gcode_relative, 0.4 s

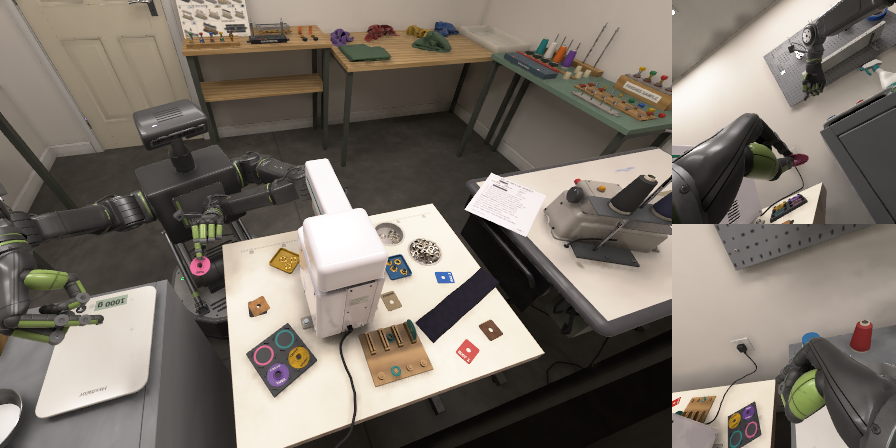R 601 -255 1081, 44 64 -63, 82 -58 -2, 0, tips 21 44 80, 17 48 125, 6 44 74, -10 40 66, -22 39 60. L 395 -84 878, 86 -42 -29, -29 7 -95, 0, tips 15 -40 124, 17 -52 126, 7 -45 65, -10 -42 57, -22 -41 53. Base. Camera 961 -98 1515, -53 42 -73, 58 81 4

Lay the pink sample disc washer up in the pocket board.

T1 G91 G1 X0.0 Y0.2 Z0.1
T2 G91 G1 X-0.2 Y0.4 Z0.1
M100 (base) 2.4 -17.4 0.9
